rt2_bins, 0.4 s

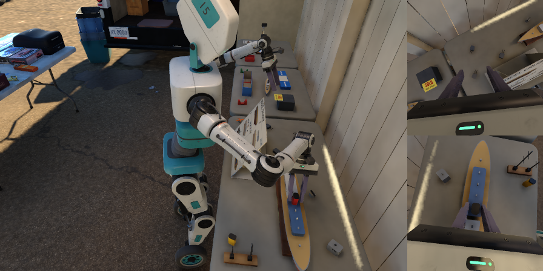R 425 -397 129, -12 -41 -90, -96 27 0, 36. L 539 264 318, 33 -24 -91, -58 -82 0, 70. Base. Camera -48 -1061 1016, 10 79 -61, 99 -12 0

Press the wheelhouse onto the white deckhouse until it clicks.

0 134 142 158 128 128 130 183 128 128 128 128 128 128 116 128 128 128
